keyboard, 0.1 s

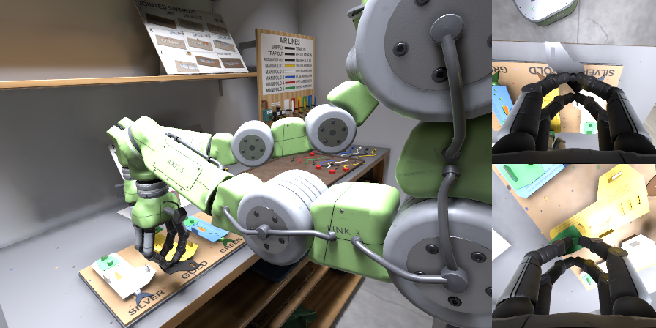R -291 365 653, 2 100 0, 33 0 -94, 6, tips 18 -8 146, 18 14 146, -18 6 145, -18 -5 146. L -195 350 496, 0 100 0, -65 0 -76, 7, tips 18 10 147, 18 -13 147, -18 -5 145, -18 7 146. Base. Camera 439, -2 29 96, 100 6 0

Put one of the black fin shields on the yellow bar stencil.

R> f1 x6 L> x7
